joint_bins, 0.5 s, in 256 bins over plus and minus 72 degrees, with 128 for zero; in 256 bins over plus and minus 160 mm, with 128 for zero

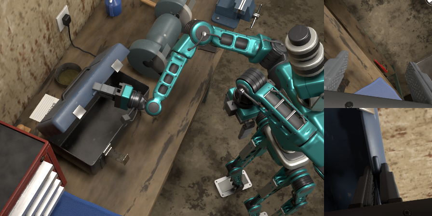R joints 115 23 -141 81 -160 80 32, 692 -312 301, 80 -59 12, -7 10 99, 13. L joints 146 13 -102 81 143 -101 67, 346 20 424, 0 0 -100, 0 100 0, 94. Torso joints 247. Camera 811 480 1531, -21 -45 -87, -93 36 4

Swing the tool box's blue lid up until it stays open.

125 133 137 96 140 94 106 0 128 128 128 127 128 128 128 255 127
